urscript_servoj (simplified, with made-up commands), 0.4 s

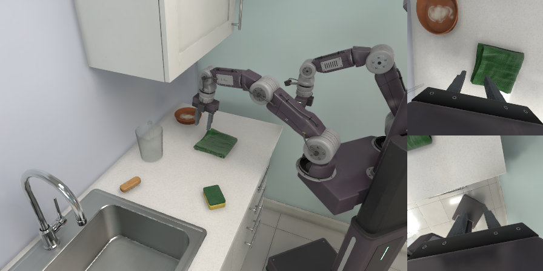R joints -42 24 93 0 63 1, 348 74 136, 0 0 -100, 66 -75 0, 44. L joints 33 53 46 0 73 -82, 513 476 112, 11 6 -99, -75 -64 -13, 51. Torso joints 676. Camera -614 900 896, 76 -29 -58, -35 -94 0
right: servoj([-0.7337, 0.4179, 1.6183, 0.0030, 1.1008, 0.0144])
right: rq_move(154)
left: servoj([0.5694, 0.9224, 0.8091, 0.0065, 1.2779, -1.4361])
left: rq_move(137)
set_torso([0.676])

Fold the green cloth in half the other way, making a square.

left: servoj([0.5214, 1.0561, 0.7346, 0.0606, 1.3071, -1.3976])
left: rq_move(153)
